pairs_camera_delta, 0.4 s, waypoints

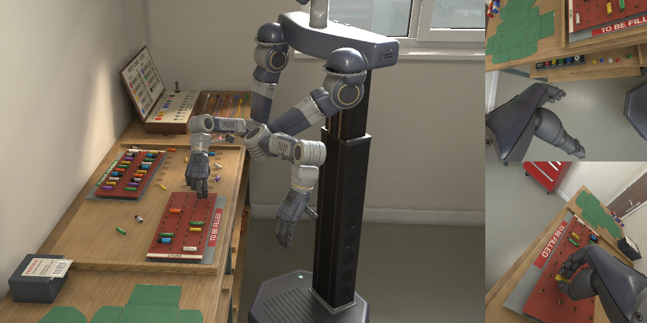R -132 110 1789, 1 89 45, -7 45 -89, 7, tips 15 35 124, 24 57 125, 6 58 125, -10 41 60, -21 40 54. L 157 187 1488, 38 72 58, 79 -58 19, 96, tips 15 12 123, 21 -106 124, 4 -106 125, -13 -107 122, -28 -104 102. Base. Camera 965, -1 -90 -44

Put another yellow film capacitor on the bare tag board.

R: position x=-1 y=+9 z=+2 rotation rx=-0.4 ry=+2.5 rz=+1.2 grip=-7 thumb thumb_x=+0 thumb_y=+5 thumb_z=-1 index index_x=+0 index_y=-3 index_z=-1 middle middle_x=+0 middle_y=-1 middle_z=+0 ring ring_x=+0 ring_y=-1 ring_z=+0 little little_x=+0 little_y=+0 little_z=+0 | L: position x=+0 y=+0 z=+0 | base forward=+0 left=+0 turn_left=+0.0
